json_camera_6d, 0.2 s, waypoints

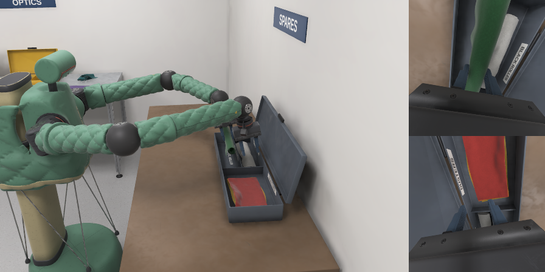R 197 64 1527, 23 88 42, -97 23 3, 50. L 120 6 1804, 23 88 41, 97 -23 -4, 34. Base. Camera 1686, -2 -91 -42
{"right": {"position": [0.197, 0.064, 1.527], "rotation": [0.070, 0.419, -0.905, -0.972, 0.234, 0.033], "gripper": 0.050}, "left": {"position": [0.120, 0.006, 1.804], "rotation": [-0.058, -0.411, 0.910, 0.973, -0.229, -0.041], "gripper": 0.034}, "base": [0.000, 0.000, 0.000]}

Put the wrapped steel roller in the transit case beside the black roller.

{"right": {"position": [0.198, 0.064, 1.527], "rotation": [0.070, 0.419, -0.905, -0.972, 0.233, 0.033], "gripper": 0.050}, "left": {"position": [0.127, 0.032, 1.816], "rotation": [-0.058, -0.411, 0.910, 0.973, -0.229, -0.041], "gripper": 0.025}, "base": [0.000, 0.000, 0.000]}
